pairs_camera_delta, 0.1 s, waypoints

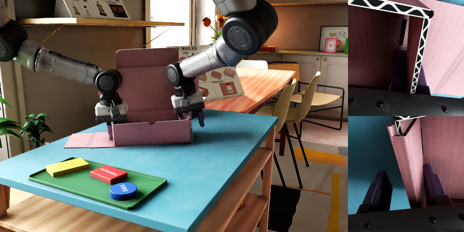R 60 27 1106, 22 94 26, -97 24 -5, 48. L -193 61 1087, 3 97 25, -100 5 -8, 4. Base. Camera 341, 0 -97 -25

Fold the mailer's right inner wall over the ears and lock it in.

R: position x=+9 y=+7 z=+3 rotation rx=+0.4 ry=+0.8 rz=-0.7 grip=-4 | L: position x=-6 y=+11 z=+1 rotation rx=-0.1 ry=-0.1 rz=+1.7 grip=-4 | base forward=+0 left=+0 turn_left=+0.0
